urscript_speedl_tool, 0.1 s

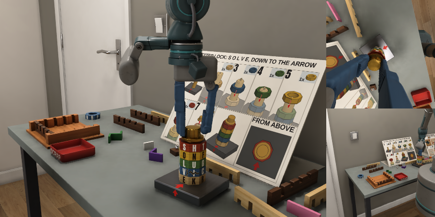R 45 205 663, 0 100 1, -100 0 6, 31. Base. Camera 340, 0 24 97, 100 0 0

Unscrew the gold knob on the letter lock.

speedl(in_tool([0.032, -0.003, -0.001, -0.01, 0.00, -1.94]), a=5)
rq_move(255)
set_base([0.000, 0.000, 0.00])
